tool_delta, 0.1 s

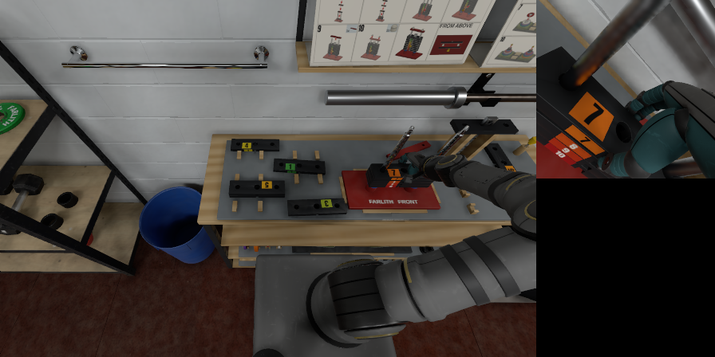R 442 652 445, 3 100 7, 7 -7 100, 45, tips 13 12 104, 18 69 105, 3 72 105. Base. Head 0 57. Camera 787, 0 84 54, 100 0 0

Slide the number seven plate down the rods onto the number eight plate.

R500499503499500500487t500499500i500501500m500501500 B500500500
